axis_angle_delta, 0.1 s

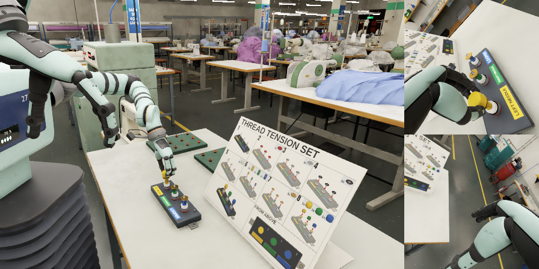R 468 -309 1225, 0 0 -100, 100 0 0, 81, tips 13 -10 103, 18 89 104, 3 90 105. L 416 199 883, 2 0 -100, -78 63 -1, 18, tips 12 -25 104, 20 -56 105, 5 -55 105. Base. Camera 664 -575 1336, -14 92 -37, 99 15 -1

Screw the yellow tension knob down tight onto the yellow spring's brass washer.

right position: 0.0 0.0 0.0; rotation: 0.57 -0.80 -0.20 0.1
left position: 0.0 0.0 0.1; rotation: -0.02 0.01 -1.00 23.6; gripper: 0.3; thumb: 0.2 -1.7 -0.6; index: -0.1 1.0 -0.3; middle: 0.0 0.9 -0.4
base: 0.0 0.0 0.0
